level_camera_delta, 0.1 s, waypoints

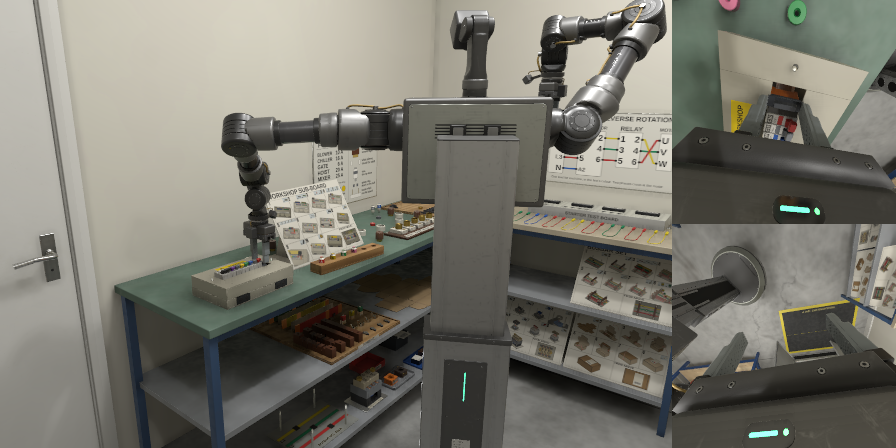R 684 103 1676, 0 100 0, 60 0 80, 110. L -262 544 1639, -1 100 1, 76 1 -64, 45. Base. Camera 635, 0 25 97, 100 1 0

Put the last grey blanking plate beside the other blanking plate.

R501500499 L507465503500500500507 B500500500
